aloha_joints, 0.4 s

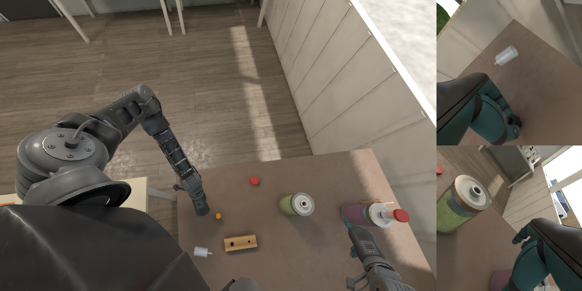R joints 19 65 -45 103 54 -32 -22, 520 -332 218, 27 -21 -94, 64 77 1, 72, tips 15 -12 123, 15 106 123, 7 43 74, -10 41 66. L joints 42 45 -121 106 36 -14 -33, 146 99 27, 15 -7 -99, 42 91 0, 8, tips 16 -30 124, 15 -63 125, 7 -44 66, -10 -41 57. Torso joints 583. Base. Head 52 69. Camera 195 44 921, 22 28 -93, 78 -62 0
[0.733, 0.788, -2.104, 1.847, 0.636, -0.243, -0.576, 0.09, 0.016, -0.030, 0.124, 0.015, -0.063, 0.125, 0.007, -0.044, 0.066, -0.010, -0.041, 0.057, 0.337, 1.133, -0.789, 1.803, 0.945, -0.566, -0.376, 0.75, 0.015, -0.012, 0.123, 0.015, 0.106, 0.123, 0.007, 0.043, 0.074, -0.010, 0.041, 0.066, 0.583, 0.000, 0.000, 0.000, 0.901, 1.202]

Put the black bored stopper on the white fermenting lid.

[0.735, 0.792, -2.103, 1.855, 0.636, -0.247, -0.575, 0.00, 0.017, -0.047, 0.118, 0.018, -0.047, 0.120, 0.007, -0.045, 0.063, -0.010, -0.042, 0.056, 0.337, 1.133, -0.789, 1.803, 0.945, -0.566, -0.376, 0.75, 0.016, -0.012, 0.123, 0.015, 0.106, 0.123, 0.007, 0.043, 0.074, -0.010, 0.041, 0.065, 0.583, 0.000, 0.000, 0.000, 0.900, 1.201]
